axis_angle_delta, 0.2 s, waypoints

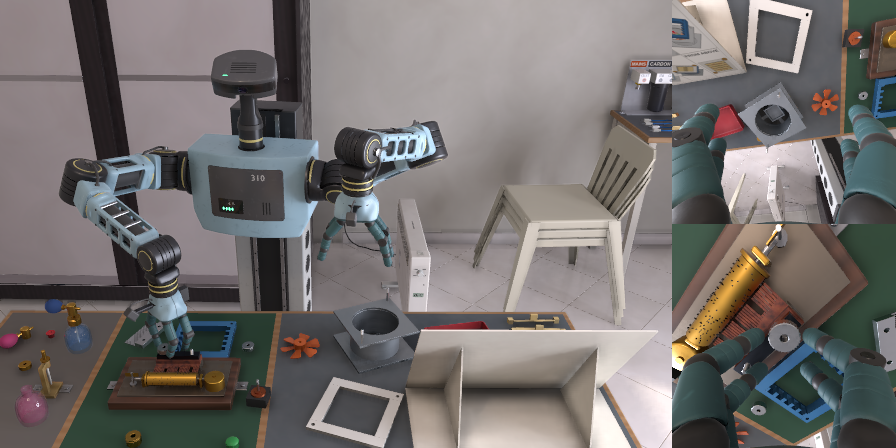R 496 -66 882, 1 0 -100, -58 -81 0, 33, tips 19 -25 131, 19 25 132, -19 24 131, -19 -24 131. L 452 332 1122, 0 0 -100, 0 -100 0, 112, tips 19 66 131, 19 -66 131, -19 -66 131, -19 66 131. Base. Camera 1536 478 1733, -88 -15 -45, -17 99 0

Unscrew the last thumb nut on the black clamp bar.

right position: 0.8 0.7 0.0; rotation: 0.00 0.00 -1.00 34.5; gripper: 3.3; thumb: 0.0 0.0 0.0; index: 0.0 0.0 0.0; middle: 0.0 -0.1 0.0; ring: 0.0 0.1 0.0
left rotation: 0.41 -0.90 0.13 0.1
base: 0.0 0.0 0.0
